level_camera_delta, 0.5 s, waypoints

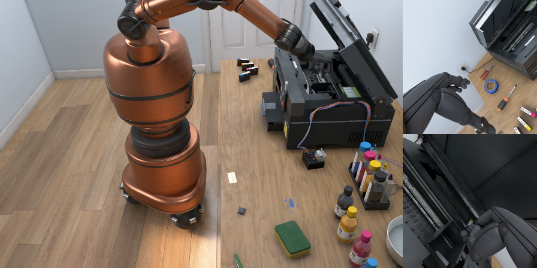R 391 626 1103, 20 98 1, 98 -20 6, 0, tips 18 37 68, 14 41 105, 5 36 62, -8 34 56. L 186 428 1577, 0 100 0, -100 0 4, 81, tips 13 10 103, 18 -89 104, 3 -89 105, -11 -90 102. Camera 855, -4 61 79, 100 7 0

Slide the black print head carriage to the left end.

R499531505t500500500i500499500m500500500r500500500 L501500500
